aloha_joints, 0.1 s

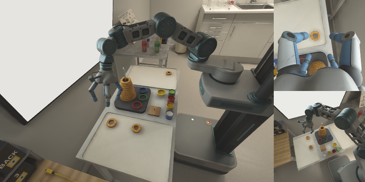R joints 13 -42 54 53 -29 57 111, 666 328 167, 6 34 -94, 58 -78 -24, 94, tips 0 -57 158, 55 0 157, 0 56 158, -56 0 158. Torso joints 582. Base. Camera 351 716 632, 25 -69 -67, -96 -29 -6
[0.232, -0.736, 0.943, 0.919, -0.511, 0.993, 1.939, 0.59, 0.000, -0.057, 0.158, 0.055, 0.000, 0.157, 0.000, 0.056, 0.158, -0.056, 0.000, 0.158, 0.582, 0.000, 0.000, 0.000]

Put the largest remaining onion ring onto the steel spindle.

[0.085, -0.661, 1.067, 0.804, -0.366, 1.110, 1.804, 0.56, 0.000, -0.056, 0.158, 0.053, 0.000, 0.157, 0.000, 0.054, 0.158, -0.054, 0.000, 0.158, 0.582, 0.000, 0.000, 0.000]
